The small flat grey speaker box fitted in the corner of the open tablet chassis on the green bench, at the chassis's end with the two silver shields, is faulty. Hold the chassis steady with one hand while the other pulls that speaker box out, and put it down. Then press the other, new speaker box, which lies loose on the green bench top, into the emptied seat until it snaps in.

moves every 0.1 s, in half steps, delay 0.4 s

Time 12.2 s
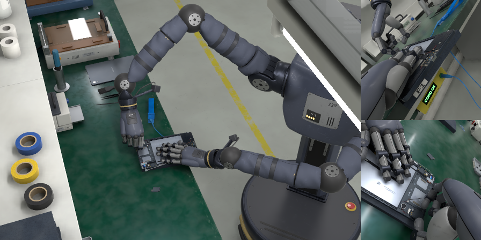C546 R461853565499600503523503403009t517530606i518564608m506543574r490540566l479539560e507763623 L500868552463592515584540462030t557397574i527357597m504346601r482355598l460377586e612830507

Ll500499498
hold
R500504498 Lt499500500l500499498
R500506498500498498500 Ll500499499
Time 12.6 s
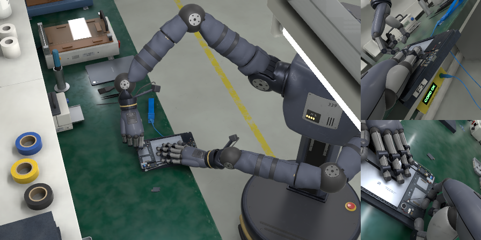C546 R461853565499600503523503403009t517530606i518564608m506543574r490540566l479539560e507763623 L500868552463592515584540462030t557397574i527356597m504346601r482355598l460377586e612830507

R500508498
R498510498500498500500 Ll499499498
R498510498 Li498506506l500500499
R498510500 Lr501505506
R498510500
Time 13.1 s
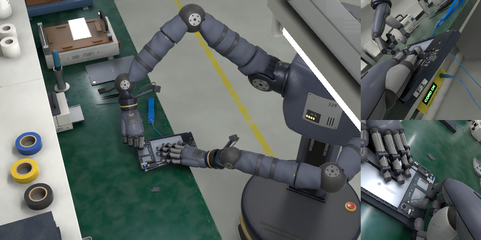C546 R461853565500600503524503403009t517530606i518564608m506543574r490540566l479539560e507763623 L500868552463592515584540462030t556396574i527356597m504346601r482356598l460378586e612830507

Lm502515513
Ll499498497
Li498505505r501504504
Ri500499500 Lm501515513l499498496
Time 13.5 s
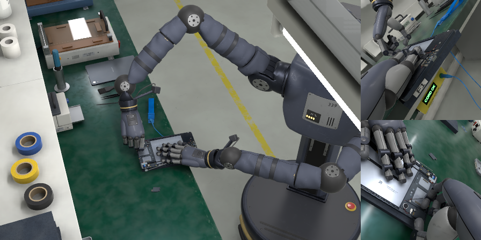C546 R461855565499600503524503403009t517530606i518564608m506543574r490540566l479539560e507764623 L500868552463592515584540462030t556397574i527357597m504346602r482356598l461378587e612830507

R498504498t500504500i500495500 Lm501515514
Lm501516514l500498496
Ri500498500 Lm501515514r502504504l500498496
Rt500500499 Li498505506m501516515l500498495
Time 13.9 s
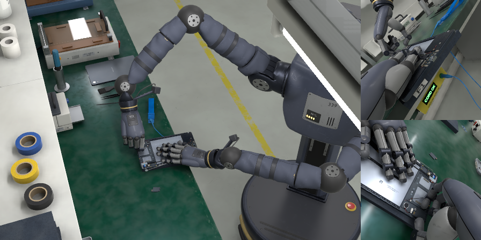C546 R461855565499600503524503403008t517530606i518564608m506543574r490540566l479539560e507764623 L500868552463592515584540462029t556397574i527357597m504347602r482356598l460378587e612830507

Rt501502499i501496498m500500499r500500498l500500499 Ll499498494
Rt501504498i501494497m500500497r500500497l501500497 Lt499499500i498505506l500499498
Rr500500497 Ll500501502
Rt500505498m500500497r500500497l501501497 Li498505505l500502504
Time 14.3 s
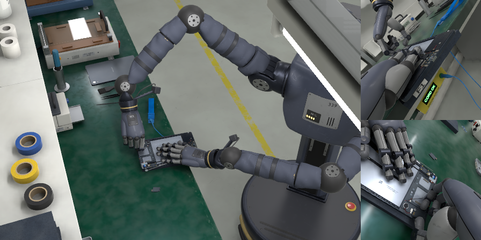C546 R461855564499600503524503403006t517532606i518562608m506543574r490540566l479539560e507764623 L500868552463592515584540462030t556397574i527357597m504346601r482355598l460377585e612830507

Rt500506498m500500497r500500497 Lt500501500l500501502
Rm500500497r500500497l500500498 Lt501501500r501504504
R498504498t500505498m500500497r500500497l500500498 Lt501500500
hold
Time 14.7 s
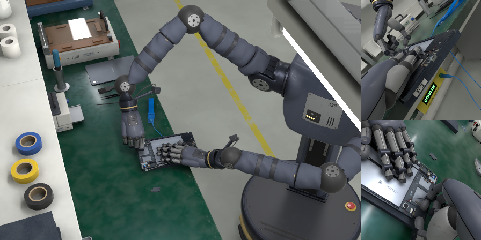C546 R461855564499600503524503403005t518532606i518561607m506543571r490540563l479540557e507764623 L500868552463592516584540462029t556396574i527356597m504346601r483355598l460377585e612830507

R498502498m500500497r500501497l500501498 Lr501504505
Lt499500500
hold
Rm500501498r500501499l500501498 Lm501516516r501504504
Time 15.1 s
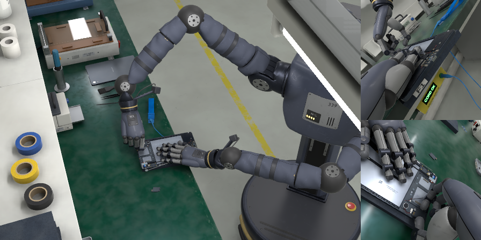C546 R461855564499600503524503403005t518532606i518561607m506543567r490540559l479540554e507764623 L500868552463592516584540462030t556396574i527357597m504346601r482356598l460377585e612830507

hold
hold
Rm500501499r499501499 Lm501517516
Rt501507497i501494498 Lm501518516
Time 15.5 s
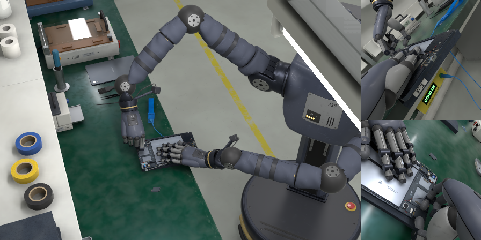C546 R461855564499600503524503403005t518532606i518561607m506543565r490541557l478541552e507764623 L500868552463592516583540462030t555396574i527357597m504346602r482355598l460377585e612830507

Rt501510495i502491496r499502499 Lr501503504
hold
Rt501511494i502490495 Lm501516515
Ri501490496 Lm502516514r501502503
Lr501504504
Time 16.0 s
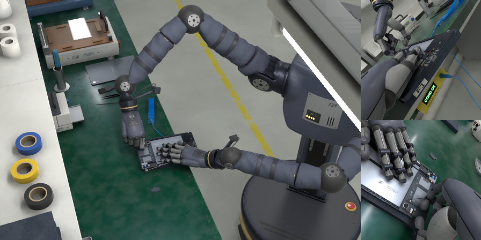C546 R461855564499600503524503403006t518532607i518561608m506545563r490542556l478542551e507764623 L500868552463592516583540462029t555396574i527357597m504346602r482356598l460377585e612830507

hold
Lr501505505
Lm501516515r501503503
Rt501514492i502488494 Li498504505
R496502499t502519488i503483490
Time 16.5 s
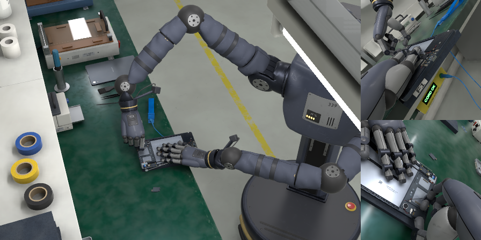C546 R461854564499600503524503403006t518532607i518560608m506545563r490543556l478542551e507764623 L500868552463592516583540462029t555396574i527357597m505347602r482355598l460377585e612830507

Rt502520488i504483490 Lt499500500r501503503
Rt502521487i503482489 Li498504505
R498502500i503482489 Li498505505
R498500500 Lt501500500i498506506
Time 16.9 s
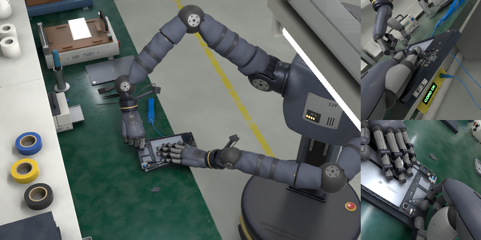C546 R461854564499600503524503403006t518532607i518560608m506545563r490543556l478542551e507764623 L500868552463592516584540462030t555396574i527356597m505346601r482355597l460377585e612830507

R498498500 Li498506507m501517515
R496494499 L501526496t500499500i498505505
R496494499 Li498504504m501517516
Lt500500501i498505505
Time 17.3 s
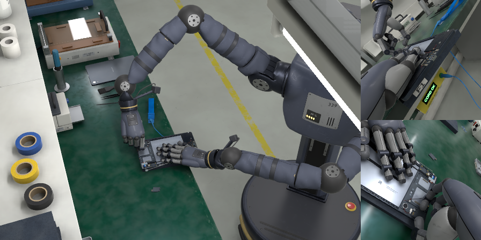C546 R461854564499600503524503403005t518532607i518560608m506545563r490543556l478542551e507764623 L500868552463592516583540462030t554396574i527356597m505346601r483355597l460377585e612830507

Li498504504
R498510498 Lt501501500i498503503
R498514498 Lt499499500i498503503
Lt500500499r500502503
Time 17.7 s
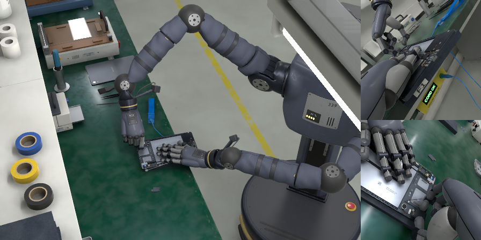C546 R461853564499600503524503403005t518532607i518561609m506545563r490543556l478542551e507763623 L500868552463592516583540462029t555396574i526357598m504347602r483356598l460377585e612830507

Li499503502m501516514
Li499503502
Li499502501r500501502
Rt502515491i503486492 Li499501500
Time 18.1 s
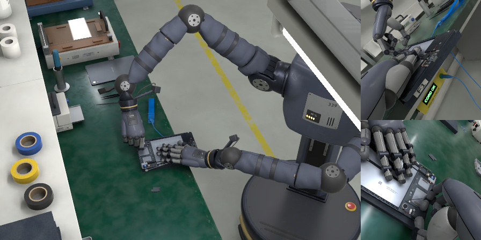C546 R461854564499600502524503403005t518532607i518561609m506545563r490543556l478542551e507764623 L500868552463592516583540462029t555396574i526357598m504347602r483356598l460377585e612830507

Rt501505498i501496498 Li499500499
R498508500t500499500i500501500 Li499500498m501516514r501502502
Rt500497500i499503500 Li499499497r500501501
Li500498496r500502502
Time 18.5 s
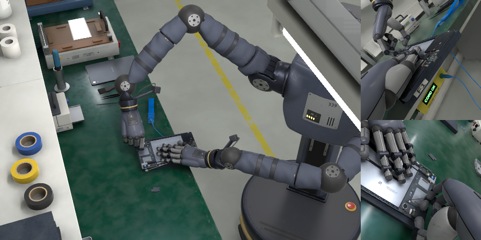C546 R461854564499600502524503403005t518532607i518561609m506545563r490543556l478542551e507764623 L500868552463592516583540462029t555396574i526357598m504347602r482355598l460377585e612830507

Li500498495r500501501
Li500498495r500501500
R496506499t500498501 Lt502501500i500497494r500501500
Rt500505500i501494500m500499511r501497510l501497509 Li500497494r500501500
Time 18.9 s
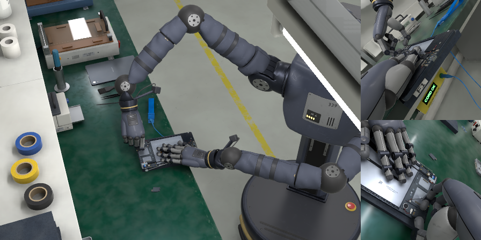C546 R461855564499600503524503403007t518531607i518561608m506545563r490543556l478542551e507764623 L500868552463592516583540462030t555396574i526356597m504347602r483355598l460377585e612830507

Lt503501501i501496492r500501500
Ri500497500m500499509r500498508 Lt503501501i501499498r499501499
Rt500500499i500498498 Lt501500501i501500500r499500498
Rt500503498i500495497m500500499r500500499l500501499 Lt496498500i500501501m500517516r499500497
